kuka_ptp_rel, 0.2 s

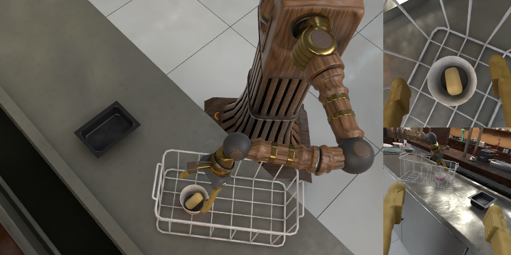R joints 141 57 29 129 42 -39 54, 359 -88 288, 2 100 -7, 100 -3 -8, 100. L joints 98 109 83 116 65 67 45, 359 606 126, 46 30 -84, 55 -84 0, 100. Torso joints 421. Camera 408 997 1291, -3 -45 -89, -100 -2 4

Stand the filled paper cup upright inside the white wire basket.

L: PTP_REL {A1 3.47, A2 -0.45, A3 5.55, A4 0.15, A5 3.74, A6 8.05, A7 -2.62}
